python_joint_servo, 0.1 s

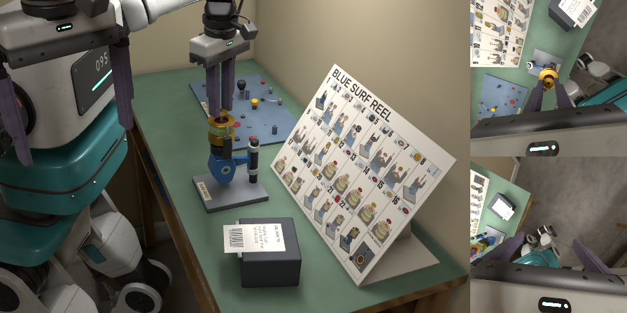R joints 165 61 -111 115 143 -115 99, 243 -278 405, 0 0 -100, -63 -78 0, 128. L joints 103 42 -79 124 110 -101 54, 333 145 228, 0 0 -100, -50 -87 0, 28. Torso joints 318. Base. Camera 552 -786 757, -16 81 -56, 98 20 1
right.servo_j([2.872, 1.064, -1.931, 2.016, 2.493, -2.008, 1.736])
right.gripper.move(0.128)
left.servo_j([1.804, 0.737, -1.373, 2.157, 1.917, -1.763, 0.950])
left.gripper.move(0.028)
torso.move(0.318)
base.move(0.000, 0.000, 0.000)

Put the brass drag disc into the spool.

left.servo_j([1.799, 0.737, -1.377, 2.153, 1.909, -1.761, 0.945])
left.gripper.move(0.001)
